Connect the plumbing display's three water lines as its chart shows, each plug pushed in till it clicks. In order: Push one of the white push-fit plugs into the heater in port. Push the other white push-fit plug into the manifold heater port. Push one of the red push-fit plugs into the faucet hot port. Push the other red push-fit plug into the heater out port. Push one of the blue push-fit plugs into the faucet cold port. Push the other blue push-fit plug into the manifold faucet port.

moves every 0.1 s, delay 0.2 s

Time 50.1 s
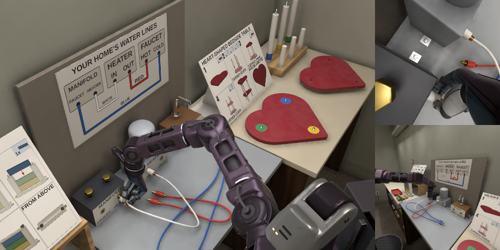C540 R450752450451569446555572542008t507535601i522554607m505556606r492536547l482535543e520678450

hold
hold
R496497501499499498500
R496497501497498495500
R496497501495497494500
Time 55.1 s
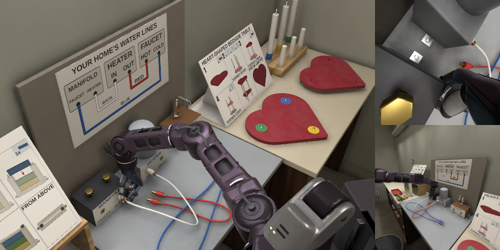C540 R448751452461568438564568535008t505535601i524554607m505558607r492536547l482535543e510682446

R506488494500499501500t503484502i499510498m500510498r500498502l500499501
R513482492500495506500t505484503i497508498m500508498r500499502l500498504
R521479490501490511500t505488503i496504498m500505498r500498505l500499503
R529485489502485515500t504495501i495499498m500496499
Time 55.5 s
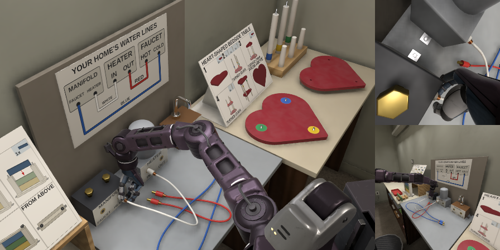C540 R450749450461568438563569536028t507525602i523565606m505566606r492535548l482534544e515679448

R534494491503482515500i498497500m500494500l500500501
R535498497510483508500i500496501m500494500r500500502l500500501
R533496503519488499500
R530495508525492494500r500500502l501500501
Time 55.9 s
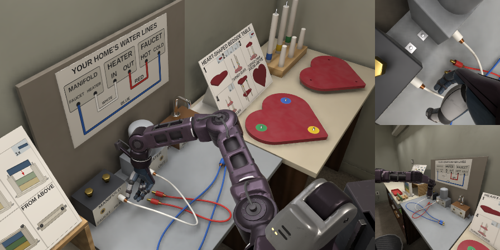C540 R461744447462563432541577549034t512517604i519564604m505564605r492534552l481533547e533673452

R528496510526494493500r500500502l501500501
R528498513527494494500l500500501
R529499515527495495500l500500501
R530501517528495496500l500500501
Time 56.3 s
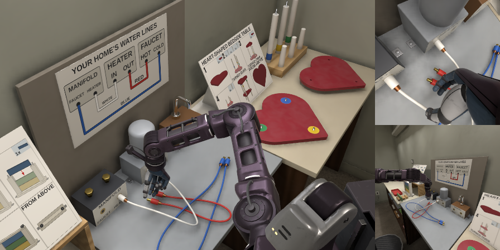C540 R473743451473584452537554575032t512517604i520562605m505562605r492534555l482533548e541668452

R530503518527495497500l500500501
R530504519526494498500
R528504520523494499500
R526504520518494500500
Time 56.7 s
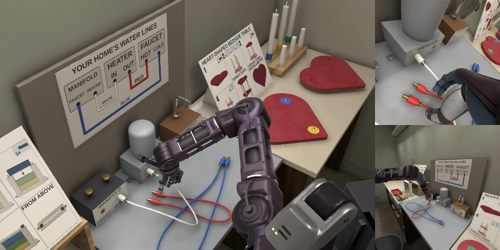C540 R485744460479597484533522592032t512517604i520562605m505562605r492534555l482533549e546663452

R521504518512495502500l501500501
R514504512507495502500
R507504506503496502500
R502503501
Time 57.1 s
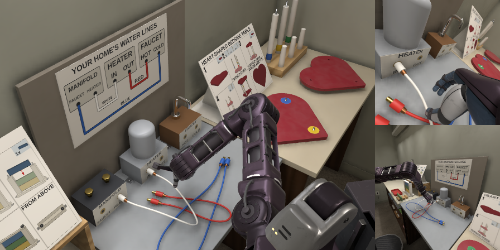C540 R494746468478597504525502597032t512517604i520562605m505562605r492534555l482533550e550660451

hold
hold
hold
hold
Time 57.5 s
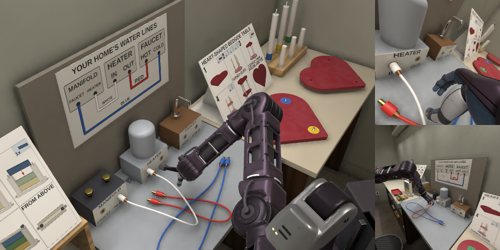C540 R495747469477597505523501597032t512517604i520562605m505562605r492534555l482533550e550660451

hold
R499500500501500500500
hold
hold
R499499499
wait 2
R502503500500500501500t501504500i500498500m500498500
R505506500500501502500t502520495i499490498m500490497r500500499l500500499
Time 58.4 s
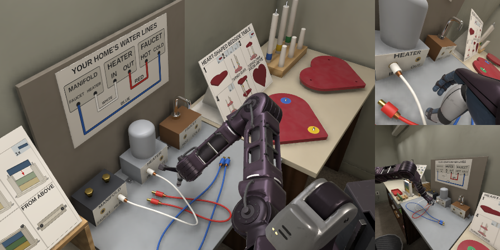C540 R495747469477597506523500597032t512517604i520562605m505562605r492534555l482533550e550660451

R509512501501502504500t501507499i500496499m500496499r500499500l500499500
R511518502502503506500t502522492i499488497m499488496r500500498l500500498
R508523500502503506500t500501501i500499501m500499501r500501500l500499500
R502524496501503505500t499490503i501504501m500504502r500500501l500500501
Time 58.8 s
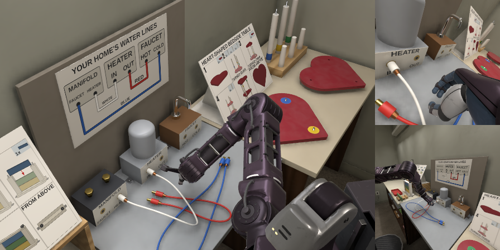C540 R497750470473596507524500597014t513529602i519555604m505556603r492533555l482533550e550661451

R494518489501502503500i501507502
R489511484r500500501
R486504480
R484502479
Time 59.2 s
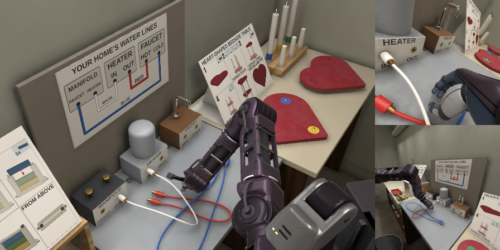C540 R497758468467594509528500596021t513524604i520557605m505558605r492533555l482533550e545666452

R481501483t500498500
R478501490
R475502498
R475502503t500499501
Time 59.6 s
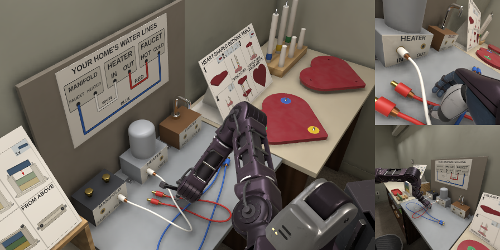C540 R491759461468594509528500596024t513522604i520558605m505558605r492534556l482533550e539670452

R478501506
R482500505
R487500503t502501500
R492500502t502502500
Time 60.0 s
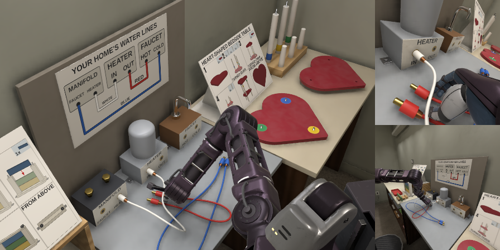C540 R482760463468594509528500596027t511519605i520558605m505558605r492534556l482533550e534673452

hold
Rt502502499
Ri501502500
hold
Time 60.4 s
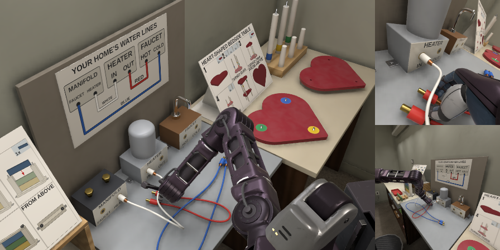C540 R480760463468594509528500596025t512520605i519556605m505558605r492534556l482533550e533674452

Rt502501500
R499500500t501504500i500497500m500496500
R499501500t500504500
Rt500504500i500496500m500495500
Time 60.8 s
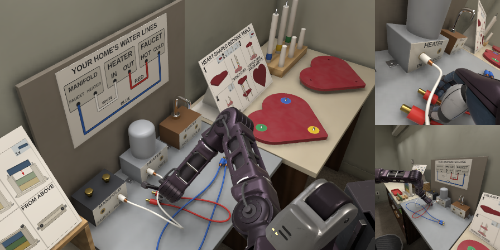C540 R480760463467594509528500596024t513521604i520556605m505558605r492534556l482533550e533674452

Rt500504500i500497500m500496500
R500501499i500497500m500496500
Rt500499500i500501500m500496500
Rm500496500
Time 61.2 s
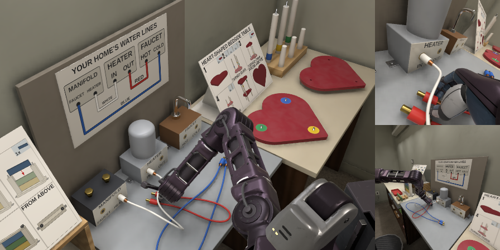C540 R479761463467594510528500596016t512524604i520552605m505553605r492534556l482533550e533674452

Rt501506499i500498500m500499500
Rt502515496i499494499m500495498r500500498l500500498
Rt503524492i499489497m499492496
Rt503524490i498488495m499490495r500500497l501500498
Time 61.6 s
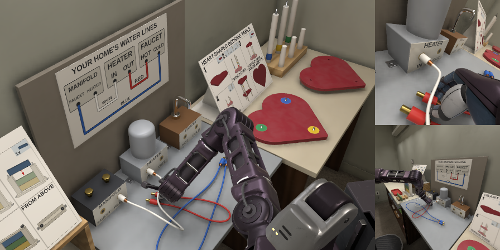C540 R480761464467594510528500596014t512524604i520552605m505551605r492534556l482533550e533674452

Rt503523491l501501498
Rr500500498
Rr500500498l500500498
Rm500490496r500500498l500500498
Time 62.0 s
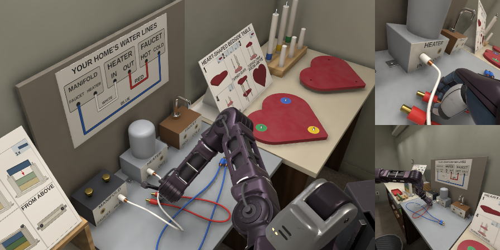C540 R479761463467594509528500596011t512527604i519551605m505550604r492534553l483533547e533674452

R500500500
R504499502r500500498l500500498
R509498506500501500500
R518496514500503500500t502520493i499489497m500491497r500500498l500500498
R527494522500505499500t502517494i499490497m500492497r500501498l500501499e524489501
